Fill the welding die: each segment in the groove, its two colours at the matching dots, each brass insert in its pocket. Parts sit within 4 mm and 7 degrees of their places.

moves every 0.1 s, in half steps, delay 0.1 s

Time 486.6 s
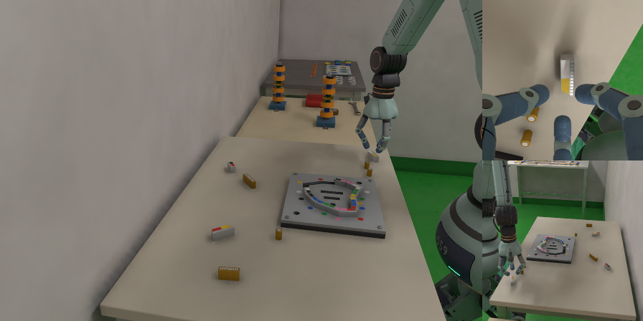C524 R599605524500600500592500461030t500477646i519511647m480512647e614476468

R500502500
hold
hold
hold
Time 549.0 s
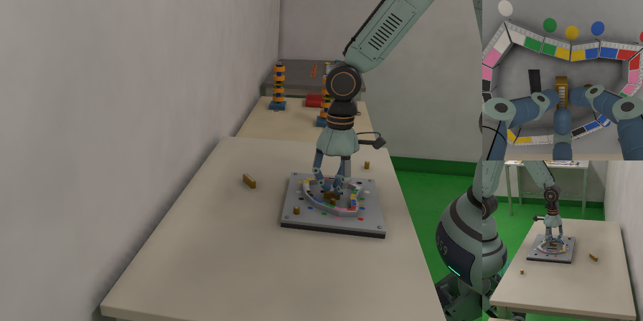C524 R553604457500600500434500425010t500489647i514508647m489506647e607474443

Rt500505500i496498500m505497500
Rt500505500i495498500m505497500
Rt500504500i495497500m505497499
R500504500i495497500m504498499
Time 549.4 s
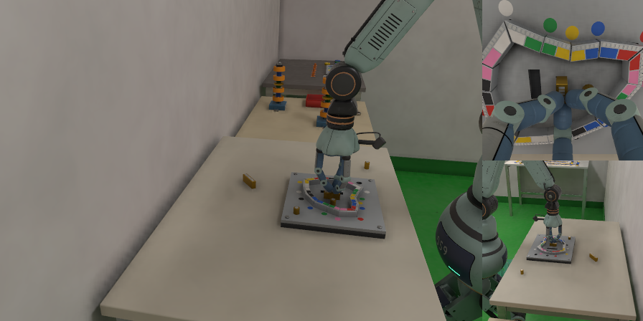C524 R553604457500600500434500425001t500493647i509506647m493504648e607474443

R500510500t500503499i495497499
R500514500t500505498i496498498m506496497
R502520499t500508496i492495495m510494494
R502526499t500513493i487492491m516490490
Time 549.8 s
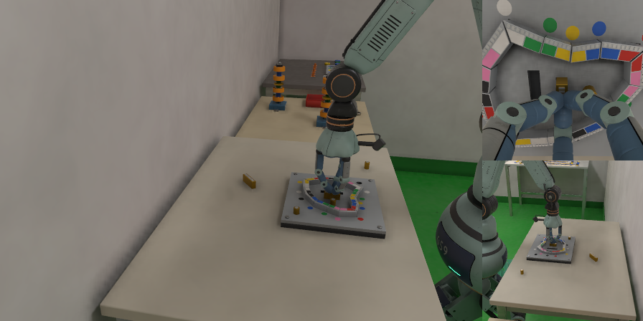C524 R553606457500600500434500425000t500494648i507504647m494504648e607475444

R502528499t500515491i483490488m519488487
R502532499
R502534499
R503534498
hold
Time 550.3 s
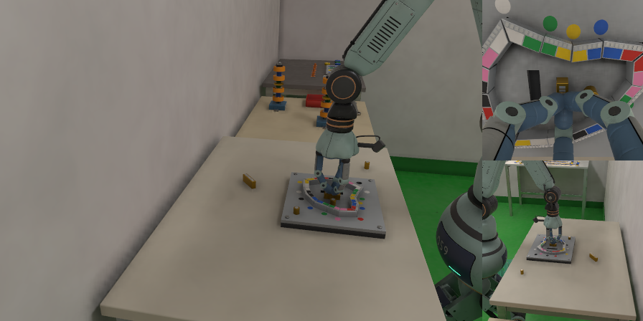C524 R553606457499600500434500425000t500495646i506504646m495504646e606475444

hold
R503512498
R502492499
R498488501m518489488
R488488507500504500500
R463490520500510500500
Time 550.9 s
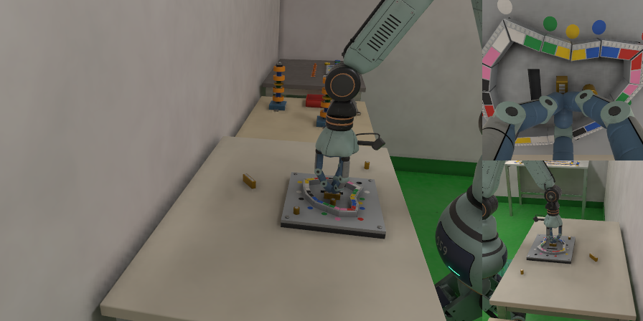C524 R553604458500600500434500425000t500494647i506504646m495504647e607475444

R438486533500514500500
R413486549500520500500t500507495i491495493m510493492
R394488561500526500500t500492499i505503499m495502498
R385496564502530499500t500482500i514508500m485508499
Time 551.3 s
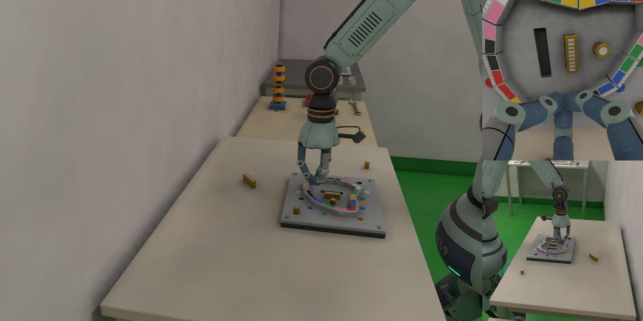C524 R538602466501600500425500434000t500494646i507504646m495504647e596480448

R383506565503530501500t500482500i514509501m484509500
R391516560501526502500t500488501
R403520555501524502500
R426520541501518502500
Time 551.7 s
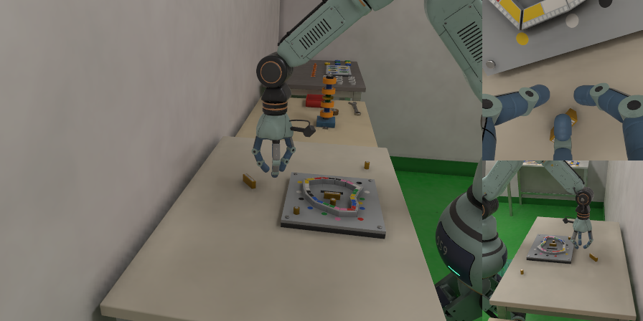C524 R514603479502600500413501451031t500476646i520512646m480512646e579493456

R450516526501512502500i501500500
R477508512
R493502504501502502500
hold
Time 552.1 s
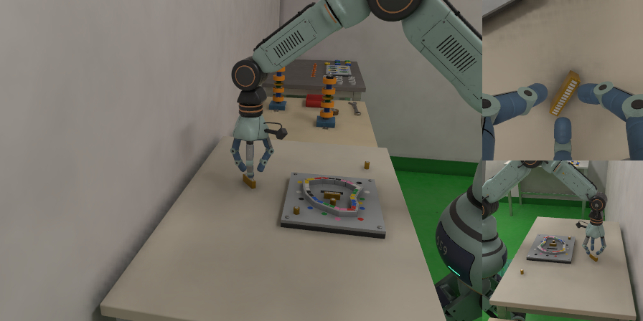C524 R505606484501600500409501458034t500475647i521512646m478513646e575498458

R500500500
hold
hold
R494506499498498501500
R490514499498496501500
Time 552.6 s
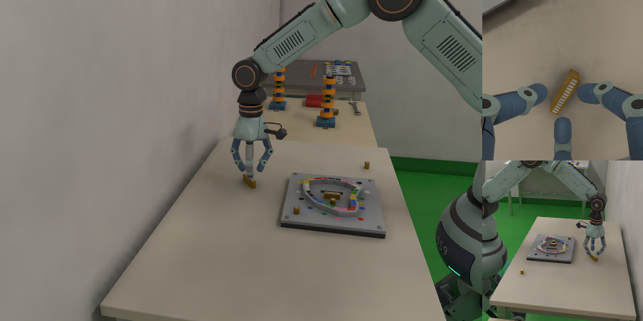C524 R505606484501600500409501458034t500475647i521512646m478513646e575498458

R488524500500494500500
R490530499501494502500
R493526500
R498518501t500506500i495497500m504497500
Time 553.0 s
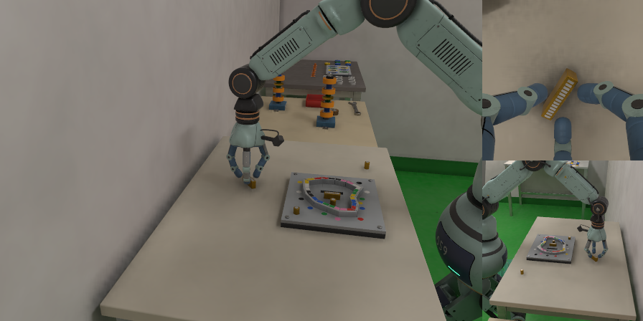C524 R502612484500600500411500454034t500475647i521512646m478513646e572502459

R500510500t500511500i491495500m509494500
Rt500502499i498499499m502499499
Rt500506497i492495496m508496496
Rt500509495i488493493m512493493
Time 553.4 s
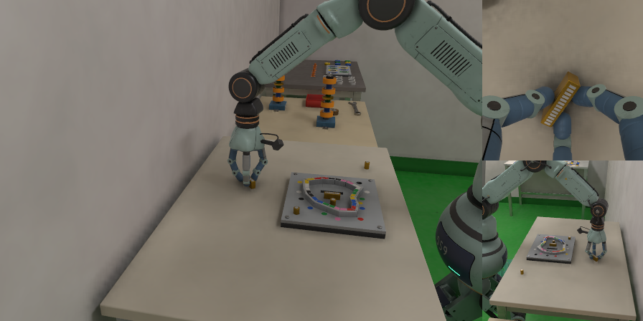C524 R502613484500600500411500454021t500482646i516509645m484509645e571502459

Rt500515494i483490491m517490492
R500498500i487492493m512492494
R500494500t500514494i493492496m507493497
R500486500t500513494i493492495m507493495
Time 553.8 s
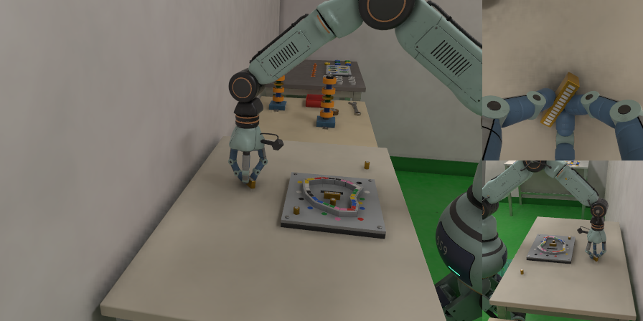C524 R502613484500600500411500454008t500484646i506507642m493507642e571502459

R502472499i492492495
R508460497500496500500t500512494
R525456491499488498500
R548454482501476497500
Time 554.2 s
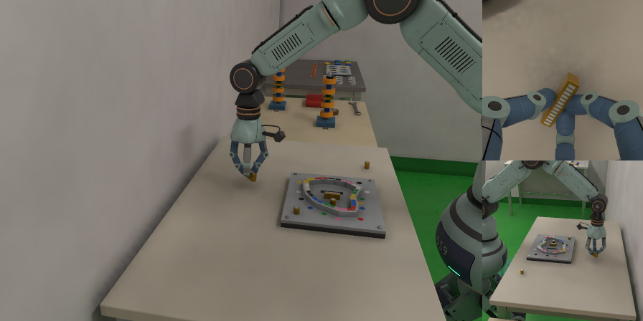C524 R505605483500600500413500451007t500484646i506507643m493507642e575498458

R581466467501460497500
R610480453501444497500
R631492445502434496500
R639498443503432498500
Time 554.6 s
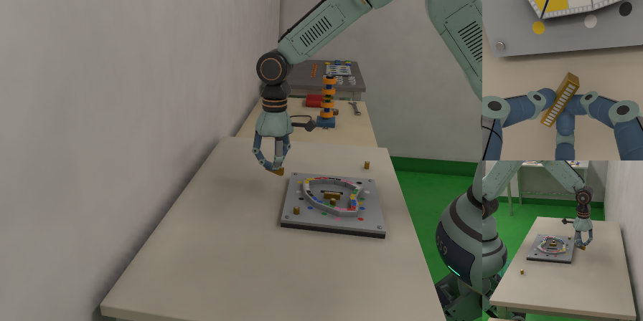C524 R523600476501600501433501426007t500484646i506507643m493507642e586487453

R631504445503436498500
R616508452502442496500
R587512465502456496500
R555512478501472497500
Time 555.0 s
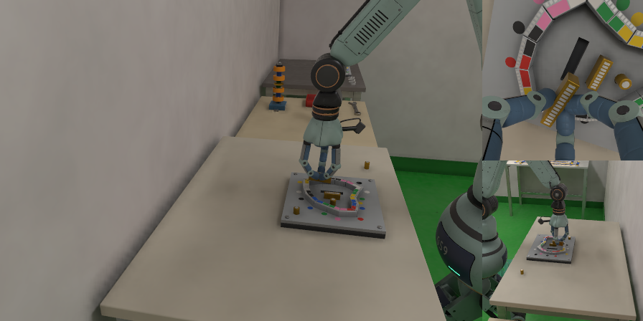C524 R551602465500600505474505404007t500484646i506507643m493507642e607475444

R526508489499486498500
R510506496
hold
hold
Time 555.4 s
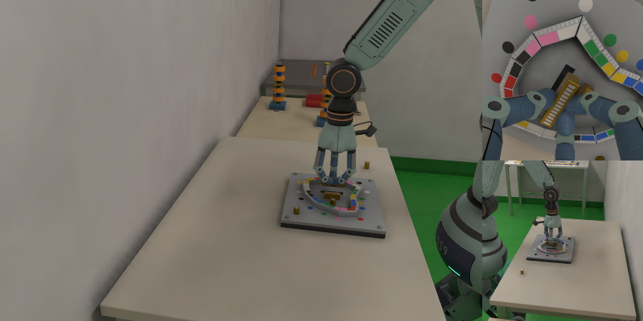C524 R554603463501600504480505402007t500484646i506507643m493507642e608474444

hold
R498502501502500499500
R499504503502500496500
R499506503502500496500
R499508503
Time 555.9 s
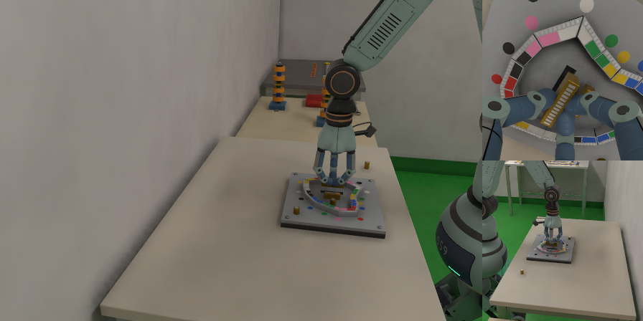C524 R554604464503600505480506402007t500484646i506507643m493507642e607475444

R500508500502500499500
R500508500
R500508500
R500508500
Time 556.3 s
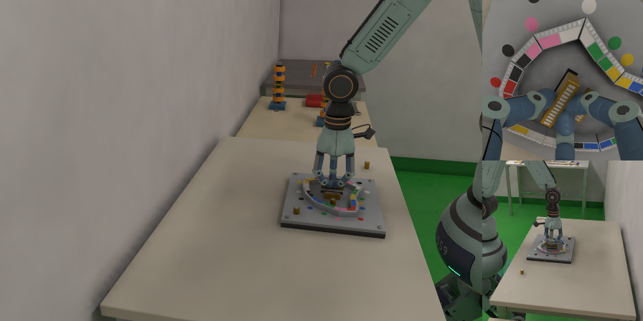C524 R554606464503600506480507402007t500484646i506507643m493507642e605475445

R500508500
R500508500
R500508500
R500508500
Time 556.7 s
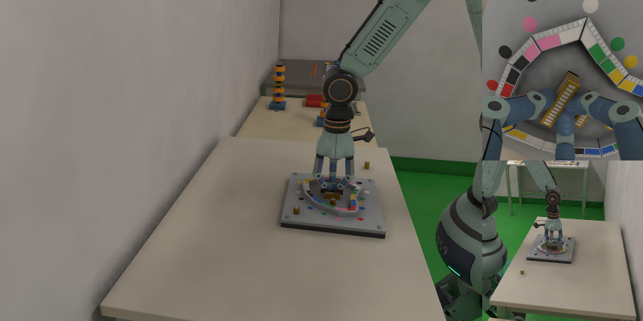C524 R554608464503600506480507402007t500484646i506507643m493507642e603476445

R500508500
R500510500
R500512500
R500512500
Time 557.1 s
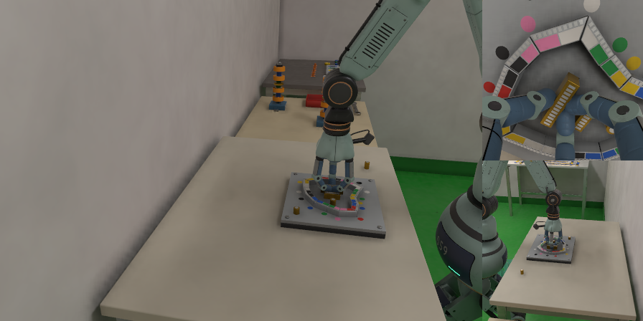C524 R554609464503600506480507402007t500484646i506507643m494507642e602477445

R500512500
hold
hold
R500500500
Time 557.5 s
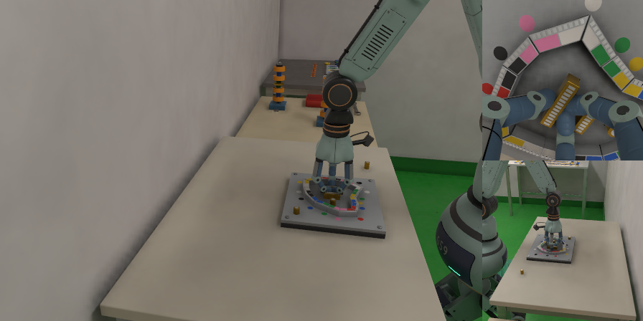C524 R554610464503600506480507402007t500484646i506507642m494507642e602477445

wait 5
R502502499t500506497i497496497m503496498
Rt500501500i499500500m501500500
Rt500498500i502501500m498501500
Rt500496500i504502500m496502500
Rt500494500i509504502m493503502
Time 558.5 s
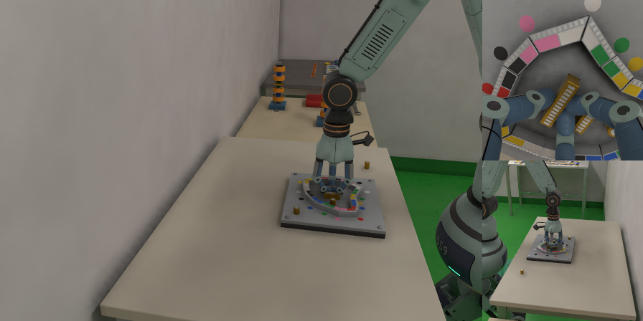C524 R554610464503600506480507402009t500483646i506508643m493508643e602477445

Rt500494500i513504503m488505503
Rt500497501i515505505m486505505
Ri515506504m486505504
R500494500i511505504m490504504
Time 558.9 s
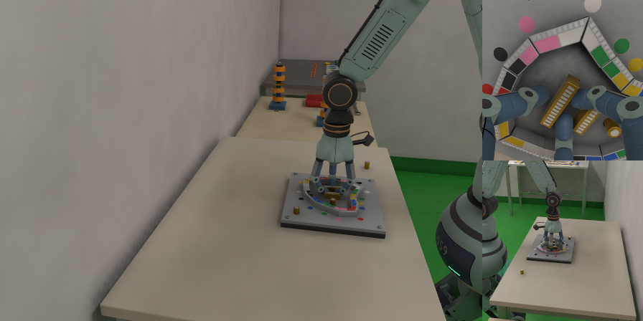C524 R554610464503600506480507402025t500477646i516510644m484510644e602477445

R500484500i509504503m491504504
R500476500498512501500i502501501
R501474502497534502500i496498499m502499500
R503482505493556504500t500506500i486493499m513493499
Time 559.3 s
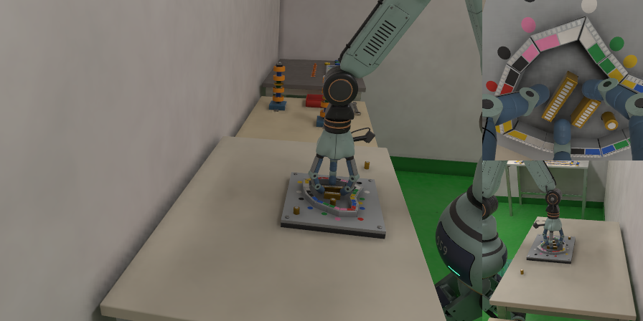C524 R554606464503600505474506404039t500477647i526514648m474514648e606475445

R506492506493574507500m514493498
R505500504494562506500t500506499i494497499m508496498
R503502501497530502500t500506500i494497499m507496499
Rt500505500i495497500m505497500
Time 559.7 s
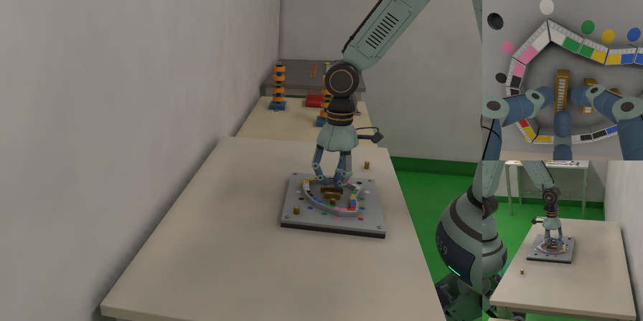C524 R555604465500600500435500424017t500483647i515508647m486508647e607474445

R500500500t500505500
Rt500505500i495497500m505497500
Rt500505500i494497500m505497500
Rt500505500m505497500
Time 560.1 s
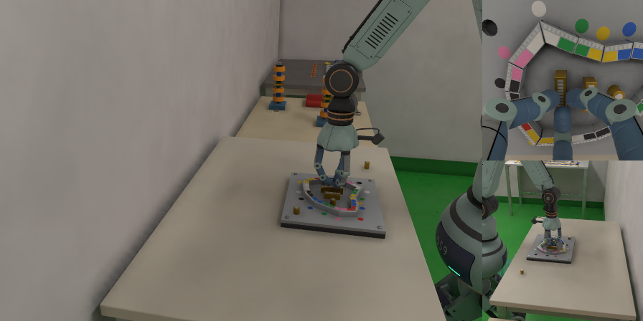C524 R555604465500600499434500425005t500490647i509505647m491505647e607474445

Rt500505500i495497500m504497500
R500504500t500503498i495497497m505497497
R500510500t500505498i493496496m507496496
R500514500t500506498i493496496m508496496
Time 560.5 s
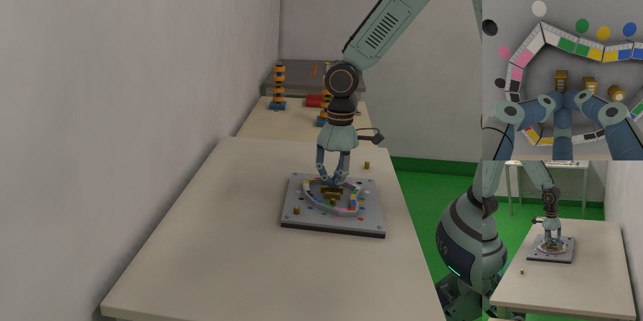C524 R555605465500600499434500425000t500492647i507504648m494504648e607475446

R500518500t500506498
R500524500t500510495i487493493m512493493
R500530500t500514492i482490488m518490488
R500534500t500514492i481489488m519489488
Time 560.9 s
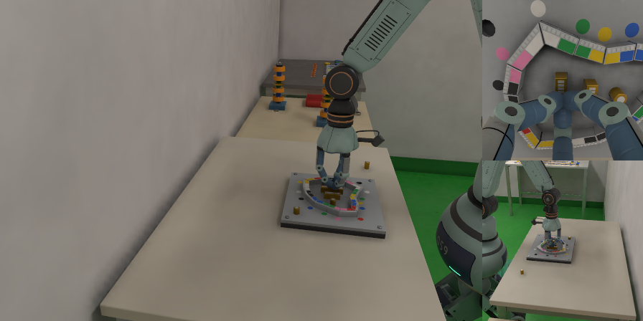C524 R555606465500600500434500425000t500493647i506503647m495503647e606475446

R500534500m518489488
R502536499
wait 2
R502512499
R503492501
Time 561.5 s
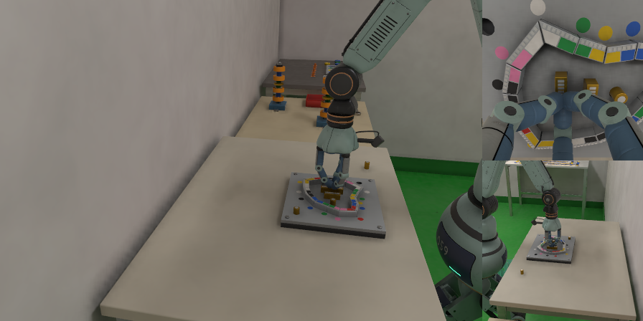C524 R555606465500600500434500425000t500493647i506503647m495503647e606475446

R506488506500504500500
R510488513501512502500i481490487
R525488534500530500500
R542486556502552499500i482490488
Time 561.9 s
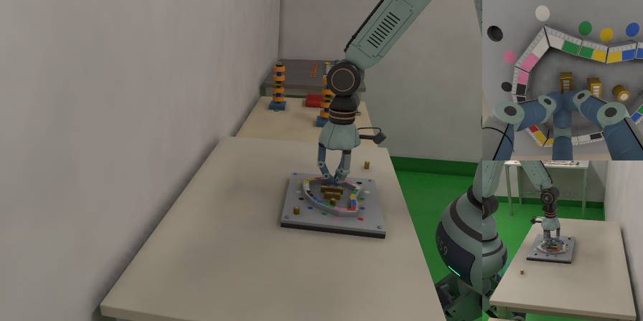C524 R558603468500600500426500432000t500493647i506503647m495503647e609474446

R562486582502574499500t500508495i489494492m511494492
R578488600502590499500t500496498i502502497m498501497
R585494612502600499500t500487499i511507499m489507499
R584502610502600499500t500487500i511507500m488507500
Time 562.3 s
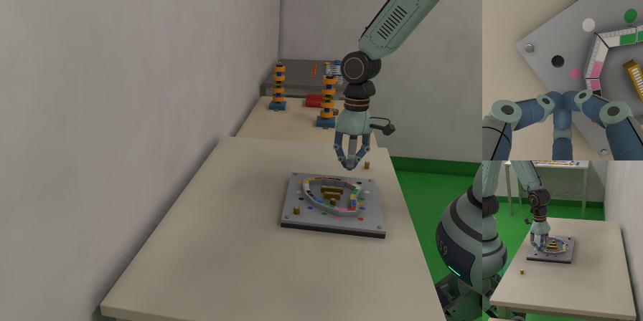C524 R573601489500600500401500489004t500489645i508504645m492504645e614472449

R581512605501596497500
R573518596501586497500i505503501
R553518571503562498500
R533514546503542498500
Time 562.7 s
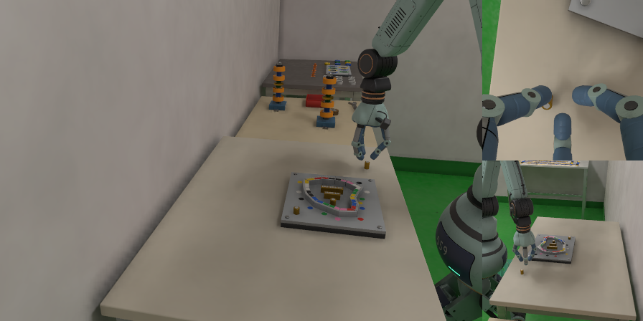C524 R587604507500600499410501544024t500479646i517510647m483510646e613474456

R516508523502522499500
hold
R501502502
hold
hold
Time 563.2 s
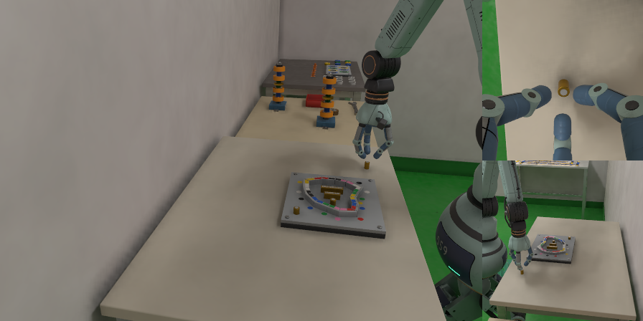C524 R591605512500600500417500556025t500479646i518510647m482510646e612475461

hold
R500506500
R498516501
R498526501
R498530501
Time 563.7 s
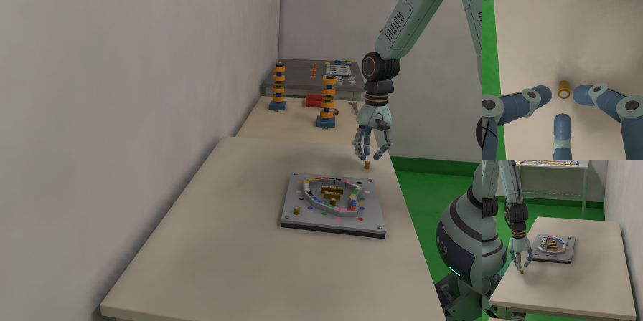C524 R590607512500600500417500556025t500479646i518510647m482510646e612475462

R498526501
R500520500t500505500i495498500m504498500
Rt500510500
R500502500t500504500i495497500m504498500
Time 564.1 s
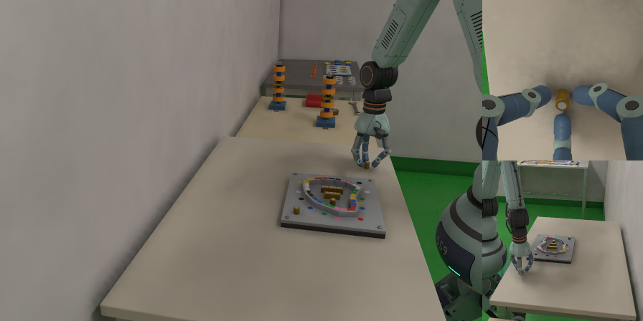C524 R590612512500600500417501556024t500480646i517510647m483510646e609478466

Rt500505500i495497500m504498500
Rm504498500
Rt500501500i499499499m501500500
Rt500503498i494496496m505497497
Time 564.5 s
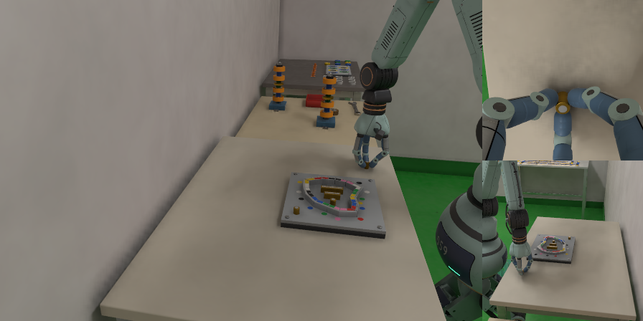C524 R590613512500600500417500556012t500487647i512507647m488507647e609478466

Rt500507496i489494493m509494494
Rt500509495i487492493m511493493
R500496500i488493493
R500488500i490494494m510495495
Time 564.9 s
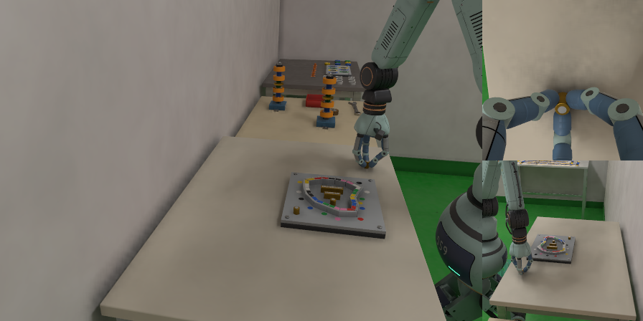C524 R590613512500600500417500556009t500488646i510506646m488506645e609478466

R499474498
R497462492
R490454476500492500500
R479458454500482500500
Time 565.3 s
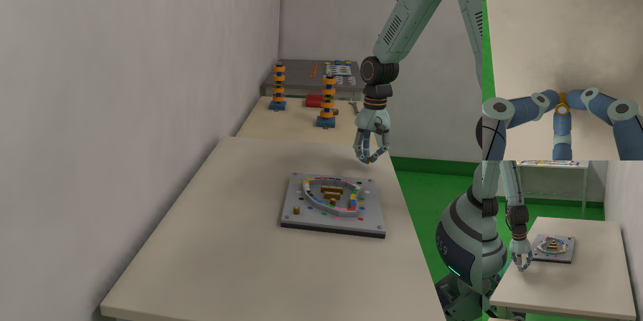C524 R590606511500600500417500555009t500488646i510506646m488506646e613474459

R466470427500472500500
R456484402500464500500
R452498396498462501500t500509496i489493494m511494494
R453508397498462501500t500510495i487492492m513493493
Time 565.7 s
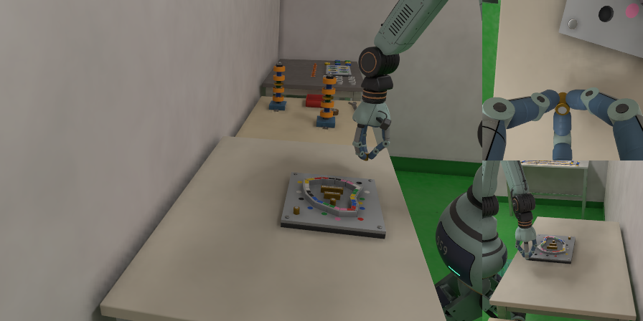C524 R582601494500600501407500536009t500488646i510506646m488506646e617471447

R464512423497470499500t500511494i486491491m514493491
R477512448497480499500t500512494i485490490m515492491
R489510474
R496508490t500508496i490493494m509495495
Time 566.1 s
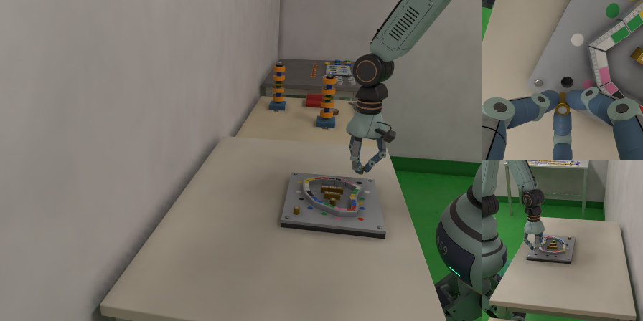C524 R576603479501600500402501518008t500488646i510506646m489506645e617471445

R499504498
hold
Rm510495495
hold
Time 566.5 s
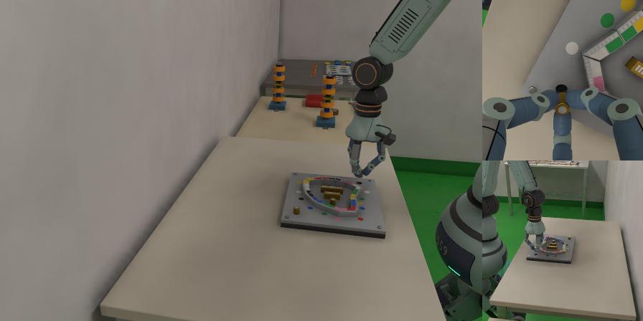C524 R575604478501600500402501517009t500488646i511506646m489506645e616471445

hold
R500502500
R501504502499498498500
R501506502
R499508503499500498500
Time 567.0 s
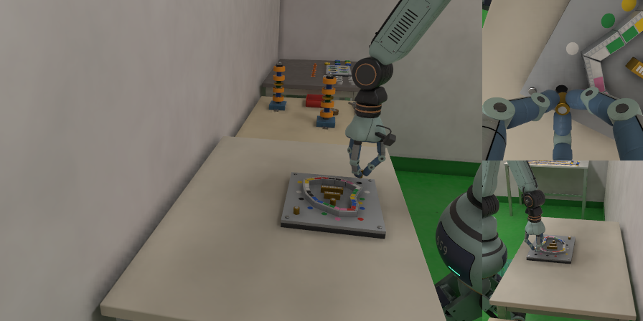C524 R575604478501600499401501517009t500488646i511506646m489506645e615472446

R499508503499500498500
R500508500
R500508500
R500506500
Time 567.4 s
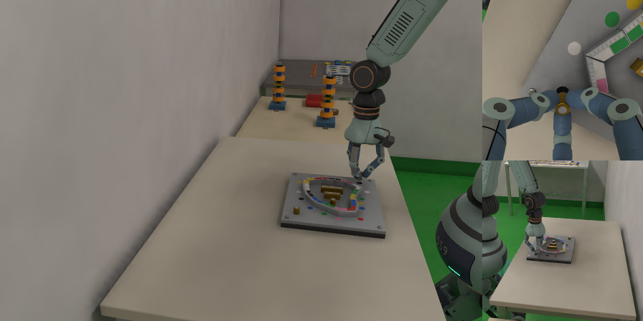C524 R575606478502600499401502516009t500488646i511506646m489506645e613472447

R500506500
R500508500
R500510500
R500510500
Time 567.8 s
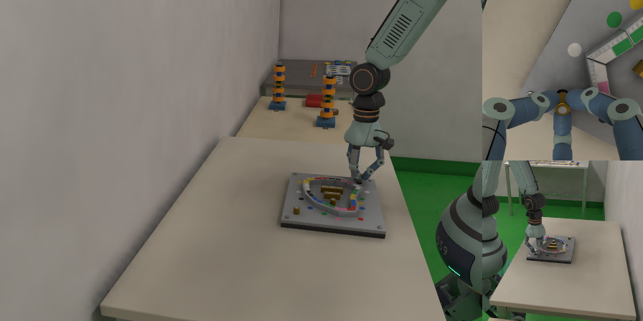C524 R575608478502600499401502517009t500488646i511506646m489506645e612473448

R500510500
R500510500
R500512500t500509495i489494494m511495494
R500514500t500510494i487493492m512494493
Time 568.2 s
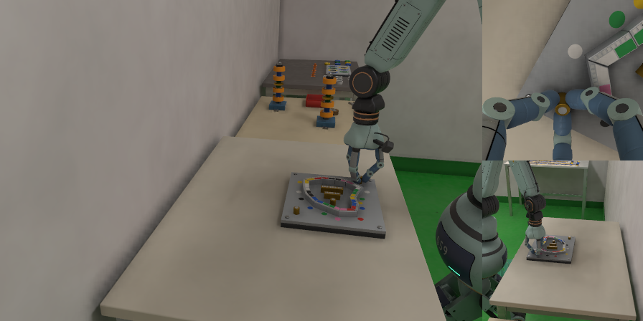C524 R575609478502600499401502517009t500488646i511506646m489506645e611473449

R500500500t500512494i486492491m514493492
Rt500512494i485491491
hold
hold
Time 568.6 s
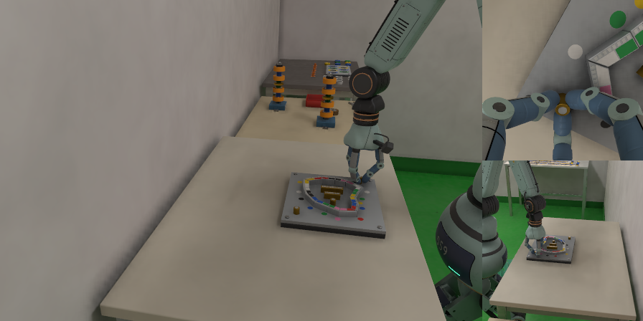C524 R575609478502600499401502517010t500487646i511506646m488507645e611473449

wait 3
Rt500506498i493496497m507496497
Rt500499500i501500500m499500500
Rt500498500i502501500m498501500
Rt500497500i503502500m497502500
hold
Ri501501500
Ri502501500m501500500
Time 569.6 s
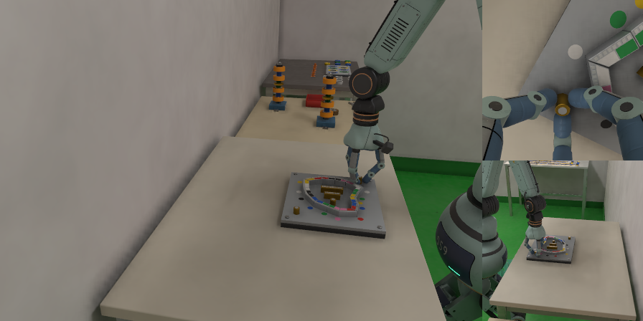C524 R575609479502600499401502517015t500485646i513508646m486508645e611474449

Rm501500500
R500492500
R503482501
R503476501t500498500m499500500
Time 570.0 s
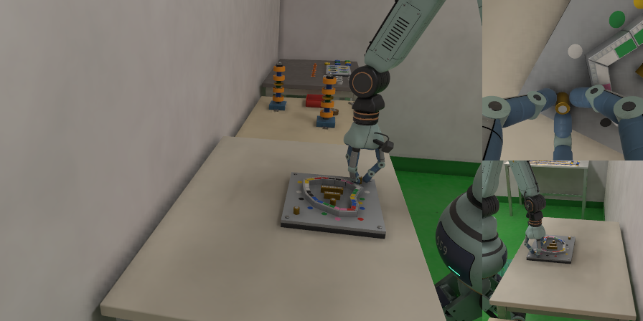C524 R575608479502600499401502516016t500485646i515508646m486508645e612473448

R500476500501500502500t500499501i501501501m499500501
R498484501t500502501i497499501m502499501
R498496501501500502500m502499501
Rt500503499i495497498m504498498
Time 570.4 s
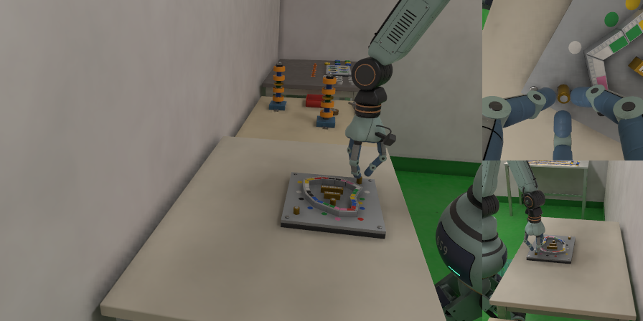C524 R575604479501600500401501516014t500485647i514508647m487508646e616472446

R499500498501500502500t500501499i499499499m501499499
Rt500501500i500499500m500500501
R500500500t500503501i498499501m502499501
hold
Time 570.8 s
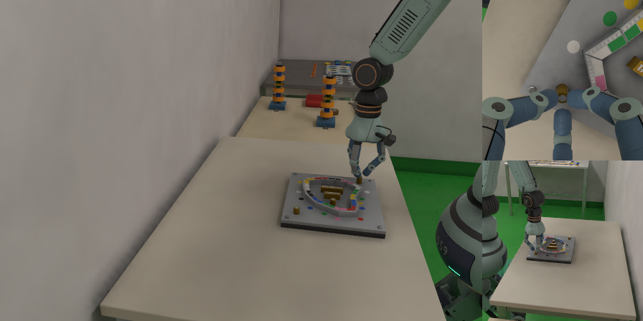C524 R575604479500600500401500516011t500487646i512507646m488507647e616472446

Rt500504500i496498500m504497500
Rt500505500i496498500m504498500
Rt500505500i496498500m504498500
Rt500505500i496498500m504498500
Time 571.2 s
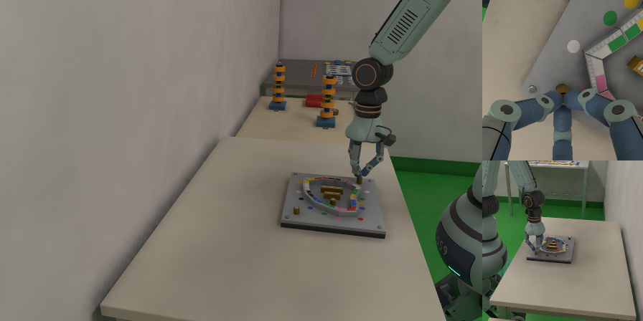C524 R575604479500600500401500516001t500492647i508505647m492505647e616472446

R500504500t500501499i499499499m501499499
R500508500t500505498i495496497m506496497
R500514500i494496497
R500518500
